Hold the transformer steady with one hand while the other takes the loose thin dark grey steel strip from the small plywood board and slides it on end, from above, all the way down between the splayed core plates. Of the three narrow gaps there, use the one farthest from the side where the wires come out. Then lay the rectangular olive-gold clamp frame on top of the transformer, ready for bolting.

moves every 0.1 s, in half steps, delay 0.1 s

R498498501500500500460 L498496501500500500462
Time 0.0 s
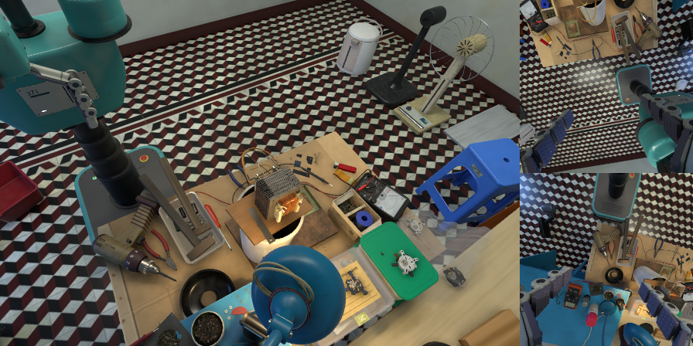C555 R428582320500600500586500551116e347496385 L464566417500600500414500449116e370490468

R520518504494502492460 L516508482496512500500
R555552510482502480460 L549526452487528501500
R590584514472504467460 L579542423481544502500
R611604518465506461483 L601552407477554504500
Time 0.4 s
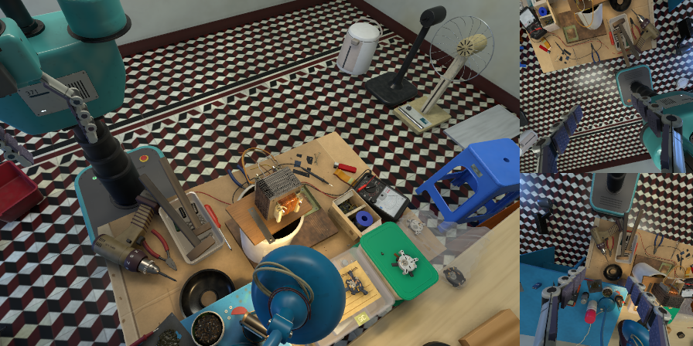C555 R432587320505600495586498551066e347496386 L467568413500600497410498455081e373489467

R621610520463506457500 L608554399476558504500
R620610523463506457500 L607556397475560503500
R620610523462506455500 L605556398475560503500
R617608522462506455500 L604556399474560501500
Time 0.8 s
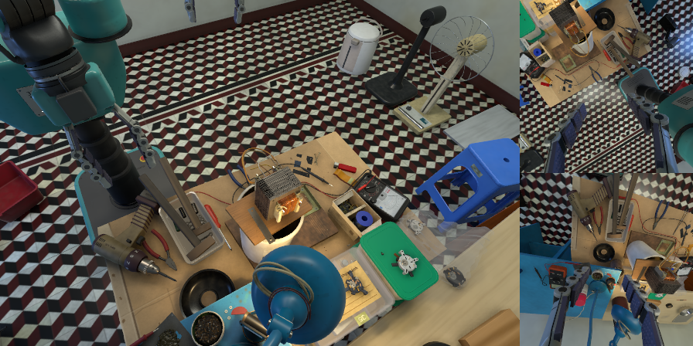C555 R451604323525594476586489549064e353499387 L484577398494599486401492485078e393487456

R619608521462506455500 L605556398475560503500
R621606520463506457500 L605556396475560503500
R628598511471504465500 L605556396475560503500
R634586497480502476500 L605556396474560501500
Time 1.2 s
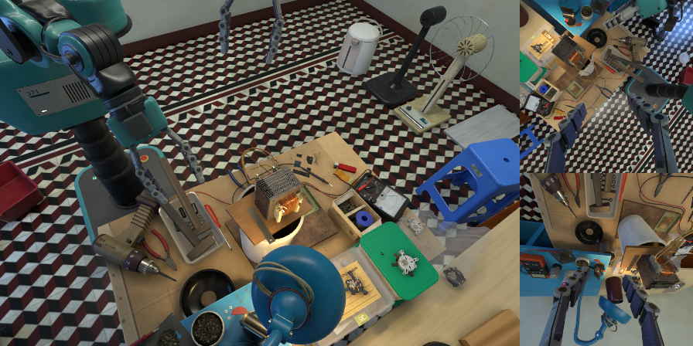C555 R470622326544579457585479549064e367508386 L501586382486596476402490519078e417491444

R619566486 L604554399472560502500
R590544486495500494500 L604554399473560503500
R554524489 L598556397473560503500
R530510493 L590560394475558503500
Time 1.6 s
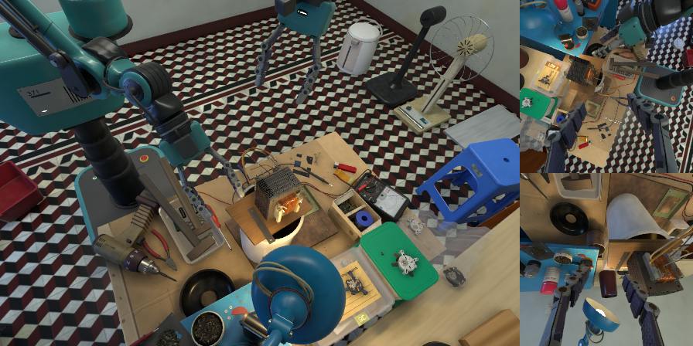C555 R487632324549573452583476550064e381523384 L515594368476593470412492546078e439504433

L568570388475558503500
R505498498 L542582383477556502500
L517576396478546501500
L502558422485534500500
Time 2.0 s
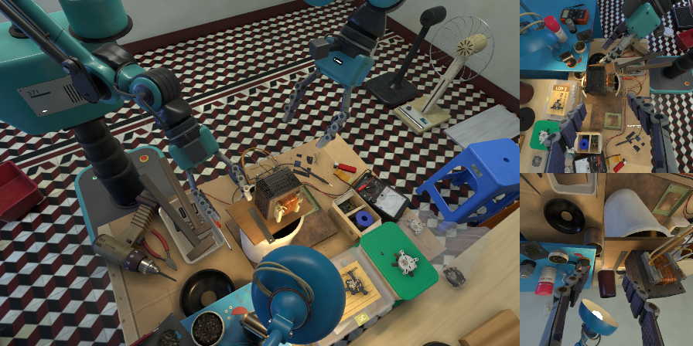C555 R491634323550572452583476550064e384526384 L529607348463587468434499575078e458528421

R496496502 L496534451489520500500
L493518475493512499500
L494508487
hold
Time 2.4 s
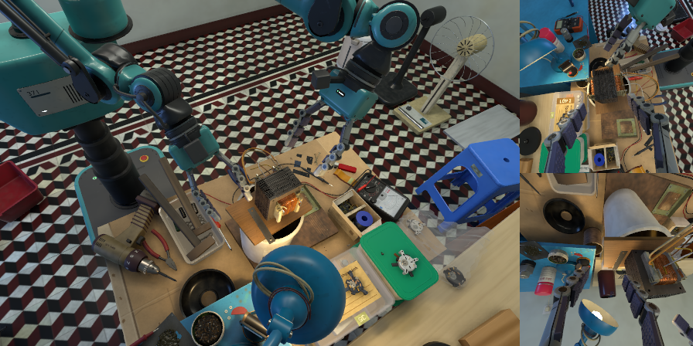C555 R491633323550572452583476550064e384526384 L529614340459585468443503582078e463544415

hold
L497496499
hold
hold
hold
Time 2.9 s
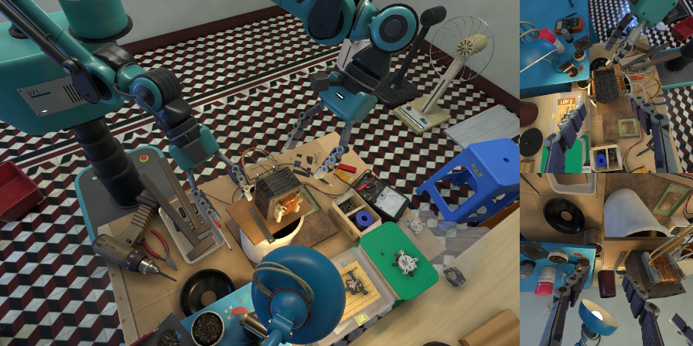C555 R491634323550572452583476550064e384526384 L529614339459585468444504583078e463544414

L496496502
R496494502 L495494502
R496492502 L495492502
hold
L495492502
hold
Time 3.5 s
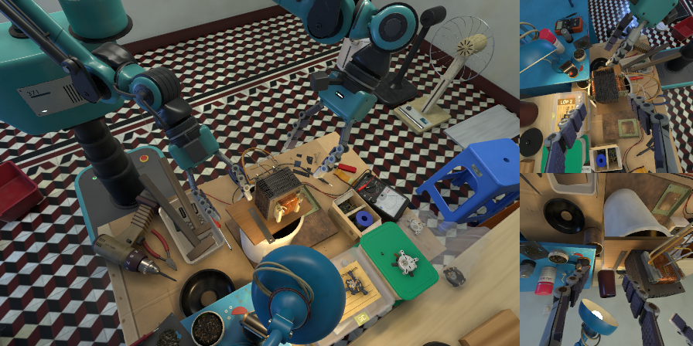C555 R491633323550572452583476550064e383526384 L529614339459585468444504583078e463544414

hold
R506506493 L492514497500500500496
R513516485 L488532492
R521526478 L483548486
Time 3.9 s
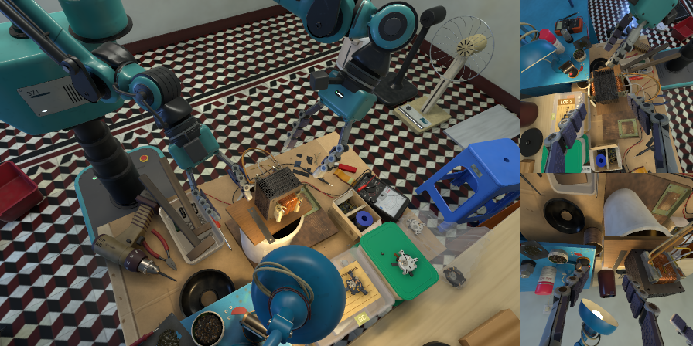C555 R491633323550572452583476550064e384526384 L528614340459585468444504583078e463543414

R523530474 L480552485
R523532474 L481544487
R521532478 L483530492500500500477
R516532482 L487514495
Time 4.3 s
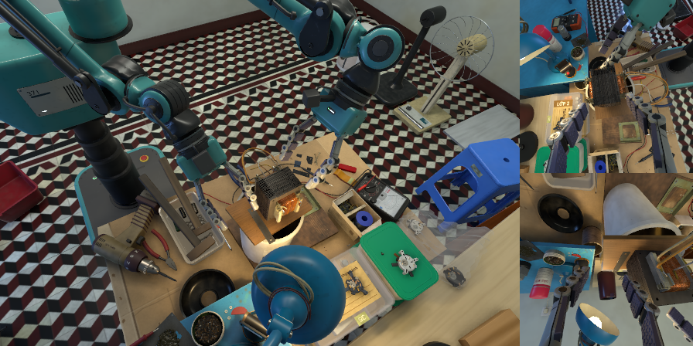C555 R495638320550572452583476550064e387532382 L526622337459585468444504583074e463545413

R509532487
R506530493 L495502498
R502524495
R501518497
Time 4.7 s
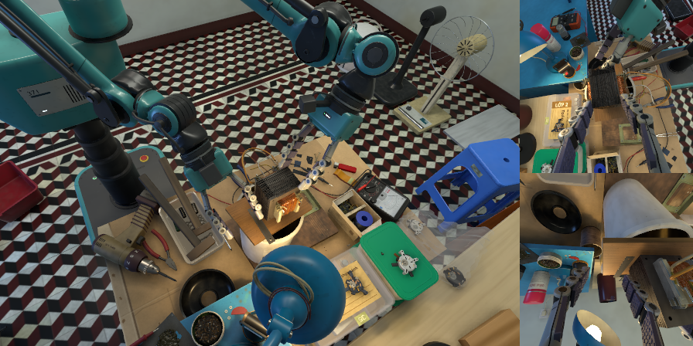C555 R497644317550572452583476550064e389538380 L525624337459585468444504583054e462546413

R499512498
R498508501
R496506502
R489502509
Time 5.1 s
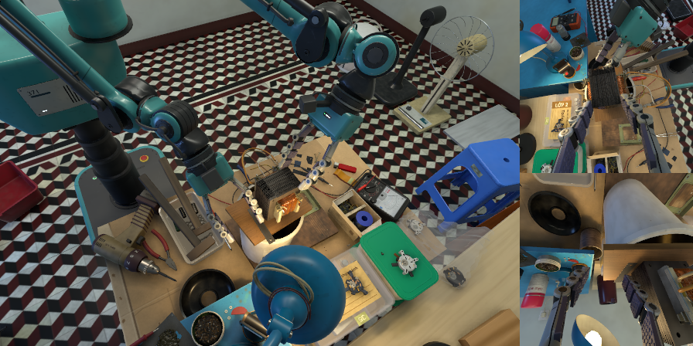C555 R498646317550572452583476550064e390540379 L525624337459585468444504583054e463546413

R479500516
R471498524
R468496526
R468498527
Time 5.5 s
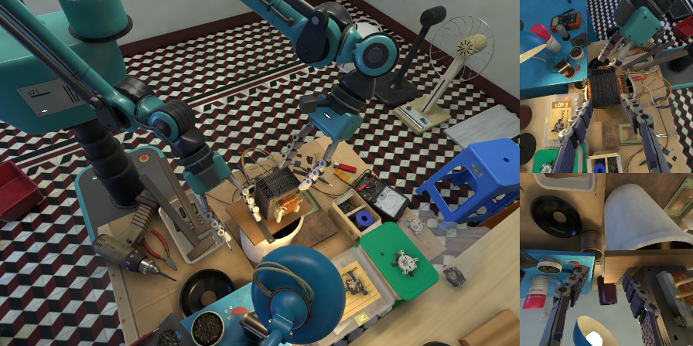C555 R495647319550572452583476550064e390539380 L525624337459585468444504583054e463546413

R468498527
R468498527
R468496527
R470496527
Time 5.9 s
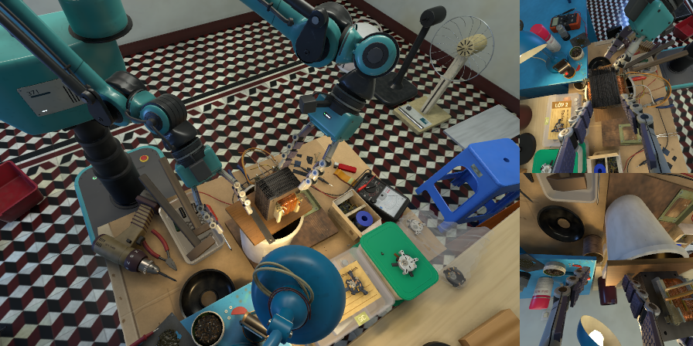C555 R491647323550572452583476551064e389536381 L525624337459585468444504583054e463546413

R471496524
R476498520
R482498514
R488496508
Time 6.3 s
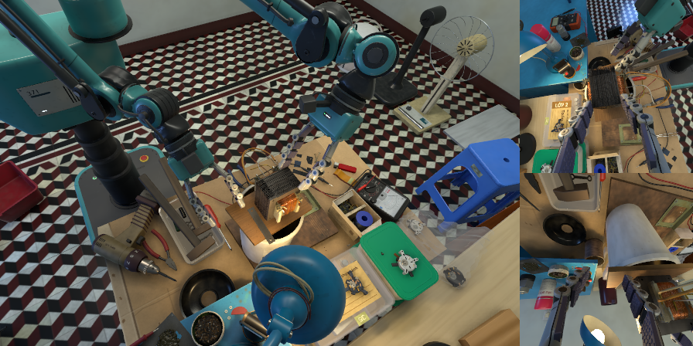C555 R487647327550572452583476550064e388533383 L525624337459585468444504583054e463546413

R493492503
R496482502
R497476503500500500464
R501474513498500505500
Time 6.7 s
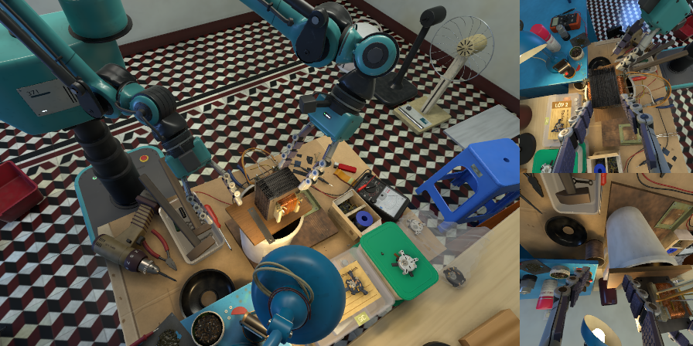C555 R485647328550572452583476550064e387532383 L525624337459585468444504583054e463546413

R505476526494500511500
R507478536492502517500
R511480543491502519500
R511482543492502521500
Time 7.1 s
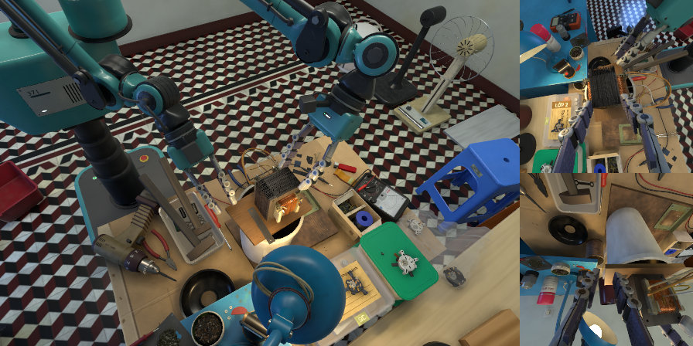C555 R486643331547573450584481551028e387530386 L525624337459585468444504583054e463546413

R511482543492500521500
R509482540491500519500
R507484536492500517500
R504488529493502514500
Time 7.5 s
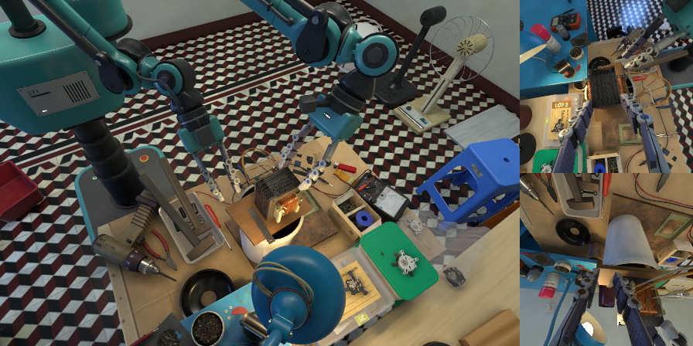C555 R488641337538576447586493551028e388529391 L525624337458585468444504583054e463546413

R503490521
R500494511498500505500
R500494504
hold
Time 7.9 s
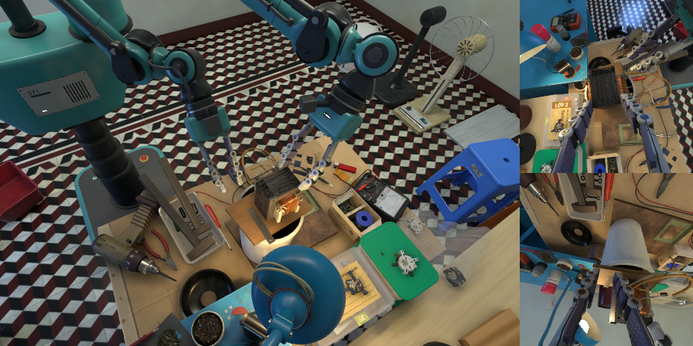C555 R489640341533576444586499550028e389530394 L525624337458585468444504583054e463546412

hold
hold
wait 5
R497502475505500487536
R498508451510500474500
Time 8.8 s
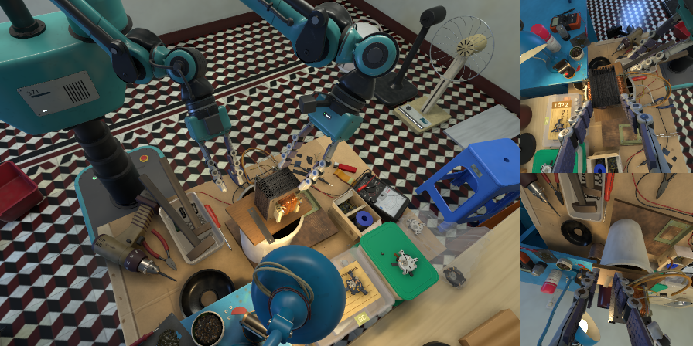C555 R489640341533576445586500551028e389530394 L525624337459585468444504583054e463546413

R498512426515500465500
R503514418516500462500
R516512418513500470500
R528510422
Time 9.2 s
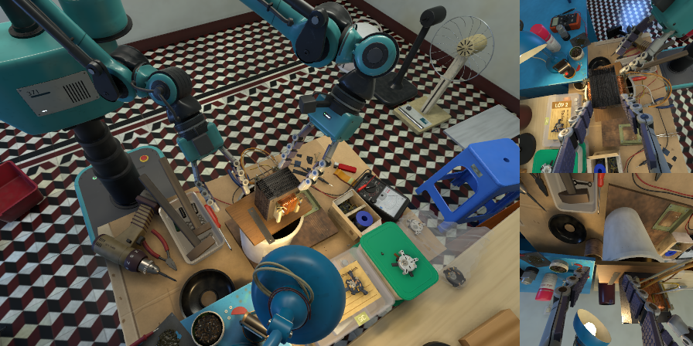C555 R490642331546574450584481550064e388530388 L525624337459585468444504583054e463546412

R536510429
R537512440
R527516453
R517518470
